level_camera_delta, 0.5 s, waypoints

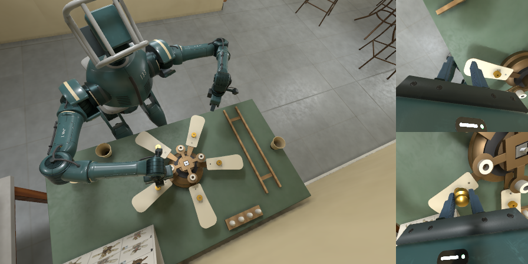R -78 844 160, -1 100 0, 97 1 26, 31. L 174 829 556, 0 100 0, -23 0 -97, 40. Base. Camera 1024, 10 90 43, 99 -11 0

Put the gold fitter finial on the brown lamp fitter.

R604479578500391499469 L500500500 B500500500
